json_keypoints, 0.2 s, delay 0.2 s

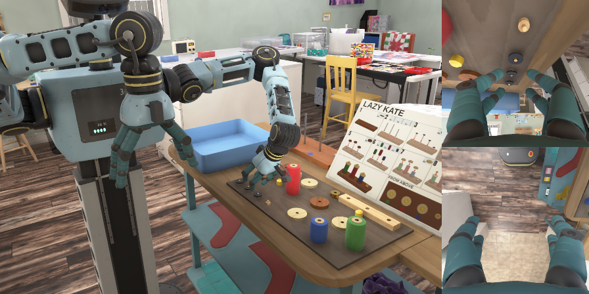R 508 -43 1154, 0 0 -100, 0 100 0, 112, tips 19 -66 131, 19 66 131, -19 66 131, -19 -66 131. L 240 375 884, -54 -7 -84, 13 -99 0, 35, tips 18 26 131, 19 -26 131, -19 -25 131, -19 26 131. Base. Camera 1049 -229 1408, -80 48 -37, 53 85 -5
{"right": {"points": [508.4, -42.8, 1274.1, 508.1, -108.9, 1154.2, 508.1, 22.8, 1153.9], "thumb": [18.6, -65.8, 131.2], "index": [18.6, 65.7, 131.2], "middle": [-18.6, 65.7, 131.2], "ring": [-18.6, -65.7, 131.2]}, "left": {"points": [304.8, 383.1, 984.4, 243.6, 347.5, 883.6, 236.6, 402.3, 883.6], "thumb": [18.4, 25.7, 130.8], "index": [18.6, -25.8, 130.6], "middle": [-18.6, -25.4, 130.8], "ring": [-18.6, 25.8, 130.6]}, "base": [0.0, 0.0, 0.000]}

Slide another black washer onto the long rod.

{"right": {"points": [508.3, -42.9, 1274.1, 508.1, -108.9, 1154.2, 508.1, 22.8, 1154.0]}, "left": {"points": [303.1, 384.0, 966.3, 241.8, 348.4, 865.6, 234.8, 403.2, 865.7], "middle": [-18.6, -25.4, 130.6], "ring": [-18.6, 25.9, 130.6]}, "base": [0.0, 0.1, 0.000]}
